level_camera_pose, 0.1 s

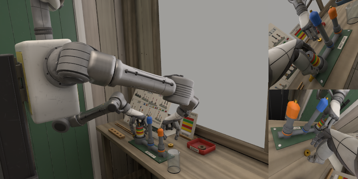R 164 529 1135, 0 100 0, -92 0 39, 42, tips 14 21 134, 26 80 135, 7 80 135, -11 43 71. L -3 512 1196, 5 100 0, -100 5 -4, 52, tips 13 -16 134, 26 -84 135, 7 -84 136, -11 -46 65. Base. Camera 585, -1 21 98, 100 7 0
R541632534500600500408500539042t500500500i500500500m500500500r500500500 L499628549505600500400505496052t500500500i500500500m500500500r500500500 B500500500

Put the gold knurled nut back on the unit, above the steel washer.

Rt500500499 Lt501500500r500501504
